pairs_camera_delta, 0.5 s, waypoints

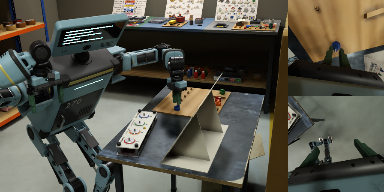R -367 33 1332, 3 93 37, -67 29 -68, 109. L 173 29 1842, 4 93 37, 57 29 -77, 20. Base. Camera 776, -4 -93 -37

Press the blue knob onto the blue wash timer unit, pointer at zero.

R: position x=+0 y=+0 z=+0 | L: position x=+2 y=+18 z=+7 rotation rx=+0.2 ry=-0.1 rz=-0.5 grip=-20 | base forward=+0 left=+0 turn_left=+0.0
